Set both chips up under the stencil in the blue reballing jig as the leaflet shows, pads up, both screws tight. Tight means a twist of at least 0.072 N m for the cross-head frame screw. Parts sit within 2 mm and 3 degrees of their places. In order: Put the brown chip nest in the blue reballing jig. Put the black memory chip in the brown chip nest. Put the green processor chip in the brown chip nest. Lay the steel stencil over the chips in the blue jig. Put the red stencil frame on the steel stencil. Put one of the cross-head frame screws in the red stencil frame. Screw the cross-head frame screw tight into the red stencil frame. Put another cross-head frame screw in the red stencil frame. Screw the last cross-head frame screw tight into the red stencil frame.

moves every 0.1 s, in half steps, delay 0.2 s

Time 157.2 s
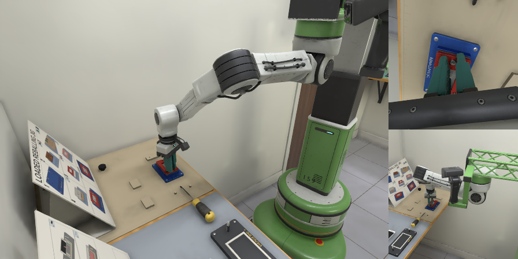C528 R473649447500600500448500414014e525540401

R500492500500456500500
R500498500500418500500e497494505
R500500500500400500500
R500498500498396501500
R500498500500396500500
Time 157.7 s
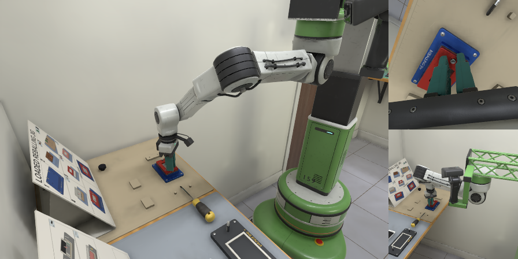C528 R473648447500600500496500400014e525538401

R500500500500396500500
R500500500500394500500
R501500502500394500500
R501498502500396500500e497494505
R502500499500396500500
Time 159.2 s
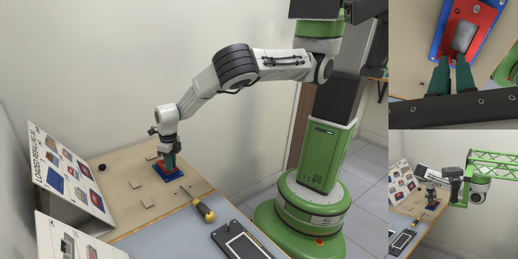C528 R473648447500600500524500597014e525537402

R500498500500396500500e499492504
R500500500500396500500
R501500502498396501500
R502498499498396501500e508520483
R502498499500396500500
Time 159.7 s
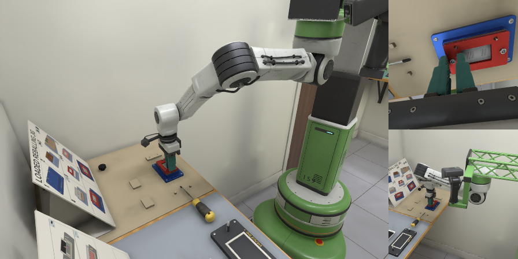C528 R473648447500600500434500575014e524536403

R499500498500394500500
R498500501500394500500
R501500502500402500500
R500504500500440500500
R500506500500478500500
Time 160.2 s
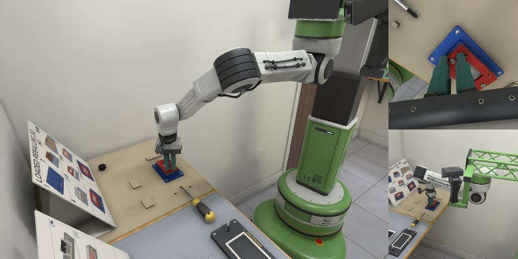C528 R473648447500600500401500489014e526539401

R500506500
hold
hold
R502498499500502500486
hold
R500500500
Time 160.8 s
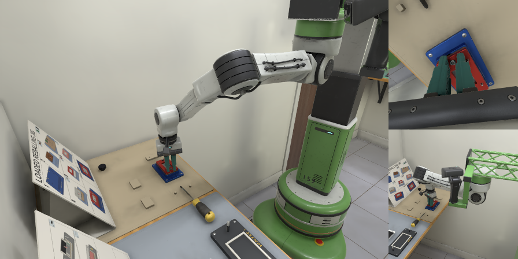C528 R473649447500600500402500479014e525540401

hold
hold
hold
hold
hold
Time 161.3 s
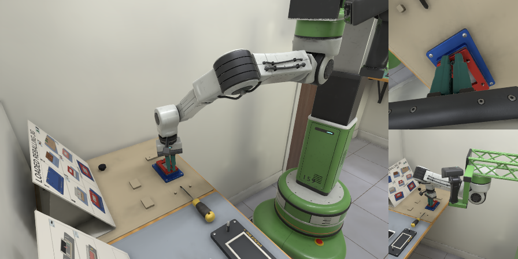C528 R473649447501600500402501480008e525540401

R500498500500544500500
R500498500501588502500
R500500500501604502500
R500500500500606500500
R500500500500606500500
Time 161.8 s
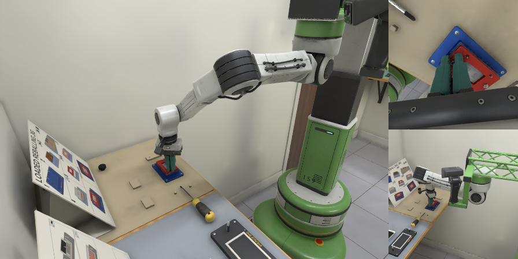C528 R473649447500600500405500530008e526540400

R501500502500606500500
R501500502500606500500e497494505
R500500500500606500500
R500500500500606500500
R500500500500606500500
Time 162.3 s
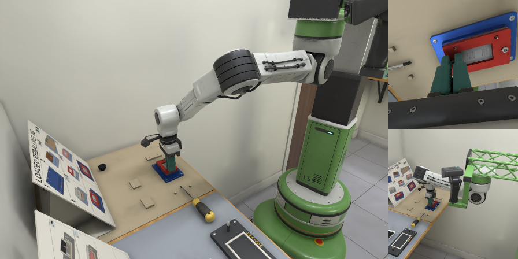C528 R473649447500600500473500596008e525540401

R502500499500608500500
R502500499500608500500
R500500500500606500500
R500500500500606500500
R500500500500606500500
